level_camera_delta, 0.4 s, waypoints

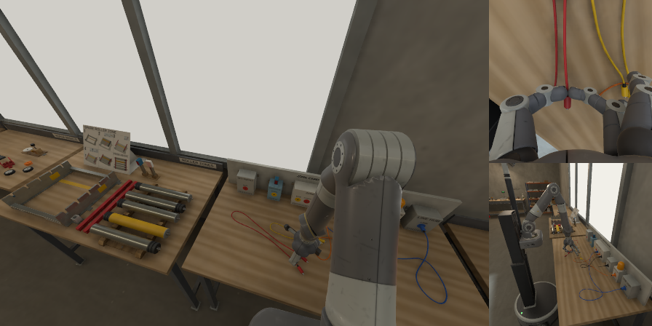R 257 854 373, 6 100 6, 73 -8 67, 0, tips 0 -18 158, 30 107 170, 0 6 160, -30 107 171. Base. Camera 898, 0 64 77, 100 0 0

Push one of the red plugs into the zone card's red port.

R502483503500500500499t500505498i500499501m500495497r500500500 B500500500
